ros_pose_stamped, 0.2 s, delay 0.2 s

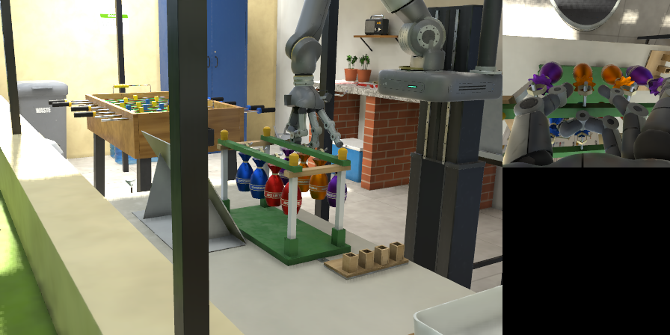R 476 -9 244, 0 8 -100, -5 100 8, 45, tips 0 -36 176, 30 126 155, 0 32 178, -30 -25 119. Base. Camera 1332 1336 551, -44 -87 -23, -89 45 1
pose: {position: {x: 0.4757, y: -0.0095, z: 0.2443}, orientation: {x: 0.024, y: -0.999, z: -0.039, w: 0.001}}
gripper: {position: 0.0446}
thumb: {thumb_x: 0.0000, thumb_y: -0.0357, thumb_z: 0.1756}
index: {index_x: 0.0303, index_y: 0.1262, index_z: 0.1552}
middle: {middle_x: 0.0000, middle_y: 0.0322, middle_z: 0.1783}
ring: {ring_x: -0.0303, ring_y: -0.0254, ring_z: 0.1194}
base: {forward: 0.0000, left: 0.0000, turn_left: 0.000}

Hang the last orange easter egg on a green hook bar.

pose: {position: {x: 0.4757, y: -0.0094, z: 0.2682}, orientation: {x: 0.024, y: -0.999, z: -0.039, w: 0.001}}
gripper: {position: 0.0442}
thumb: {thumb_x: 0.0000, thumb_y: -0.0356, thumb_z: 0.1755}
index: {index_x: 0.0303, index_y: 0.1261, index_z: 0.1552}
middle: {middle_x: 0.0000, middle_y: 0.0319, middle_z: 0.1782}
ring: {ring_x: -0.0303, ring_y: -0.0254, ring_z: 0.1202}
